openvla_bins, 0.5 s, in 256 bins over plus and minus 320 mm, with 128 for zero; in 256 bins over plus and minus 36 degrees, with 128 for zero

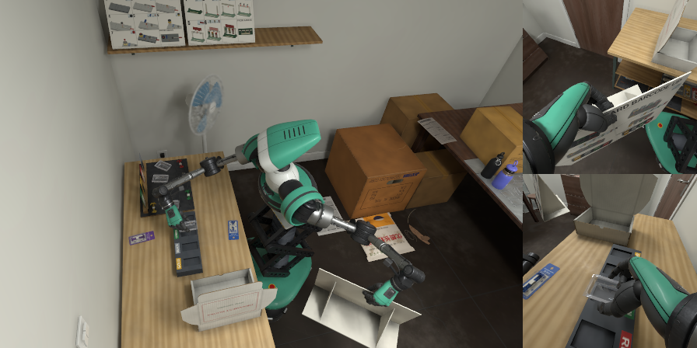R -368 258 1746, 43 54 72, 23 71 -67, 35, tips 15 11 125, 15 79 126, 6 43 71, -10 41 62, -22 39 57. L 431 484 1428, -35 22 91, 54 -75 39, 0, tips 15 -40 124, 20 -52 126, 4 -52 125, -13 -50 121, -28 -48 109. Base. Camera 1553, 7 -70 -71

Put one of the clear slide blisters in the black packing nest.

127 137 136 130 127 128 83 128 128 128 128 128 128 128 128 128 128 128 128 128 128 128 128 128 128 128 128 128 0 128 128 128 128 128 128 128 128 128 128 128 128 128 128 128 128 128 128
